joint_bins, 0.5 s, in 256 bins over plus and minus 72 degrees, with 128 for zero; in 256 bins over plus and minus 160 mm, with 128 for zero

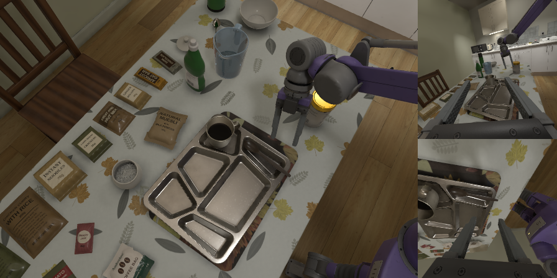R joints 32 26 124 25 107 -110, 381 -331 158, -12 50 -86, -97 12 21, 51. L joints 21 30 135 87 101 77, 471 123 285, 18 -98 -7, -98 -17 -11, 80. Torso joints 311. Camera 468 64 904, 13 -39 -91, -94 -34 1

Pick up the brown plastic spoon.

114 136 132 108 126 66 102 128 128 128 128 128 128 255 128
